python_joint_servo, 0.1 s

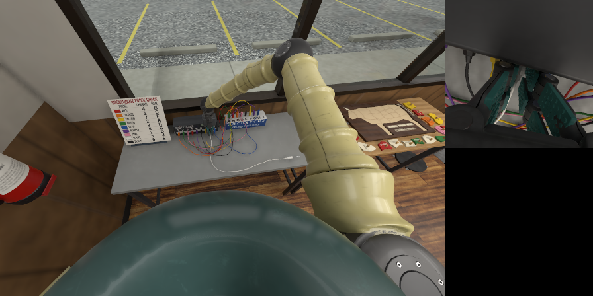R joints 100 8 40 80 -64 -46 53, 804 8 47, -1 0 -100, 6 -100 0, 12. Torso joints 810. Base. Head -6 55. Camera 121 -8 827, 57 -6 -82, -10 -99 0
arm.servo_j([1.751, 0.139, 0.692, 1.396, -1.125, -0.798, 0.931])
arm.gripper.move(0.012)
torso.move(0.810)
base.move(0.000, 0.000, 0.000)
head.move(-0.100, 0.964)

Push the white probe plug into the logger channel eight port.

arm.servo_j([1.747, 0.138, 0.694, 1.387, -1.123, -0.799, 0.924])
arm.gripper.move(0.000)
head.move(-0.102, 0.963)
